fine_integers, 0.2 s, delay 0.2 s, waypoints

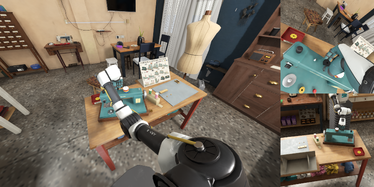R 651 -295 231, 1 0 -100, 87 -49 1, 20, tips 15 29 124, 21 63 125, 4 65 126, -12 59 121, -28 61 109. Base. Head -39 38. Camera 76 -58 682, 58 -50 -64, -63 -77 2
65066,-29453,23071,27114,15780,74,2011,1482,2915,12399,2139,6340,12523,399,6512,12570,-1247,5880,12145,-2765,6064,10938,0,0,0,-6861,6700

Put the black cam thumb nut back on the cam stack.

65066,-29453,23871,27074,15934,-111,579,1603,4182,12074,2016,5695,12282,431,6002,12410,-1248,5901,12146,-2759,6059,10939,-33,46,-3,-6856,6699
